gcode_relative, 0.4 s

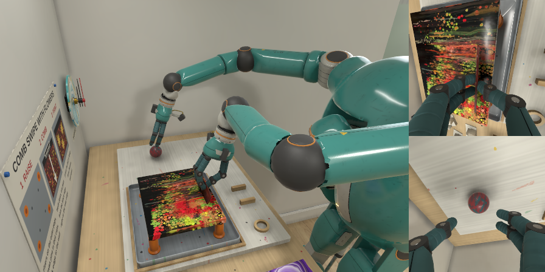R 649 -355 100, 34 -1 -94, 0 100 -1, 66, tips 0 -43 146, 12 41 146, -12 40 147. L 485 -23 118, 34 8 -94, -92 -18 -35, 0, tips 0 7 144, 12 -8 146, -12 -8 146. Base. Camera 558 630 613, -9 -88 -46, -99 10 1

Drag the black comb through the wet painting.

T1 G91 G1 X0.0 Y0.0 Z0.0 A0.0 B0.0 C0.0 S66.5
T2 G91 G1 X-44.5 Y-10.5 Z0.9 A-0.4 B2.6 C0.0 S0.4
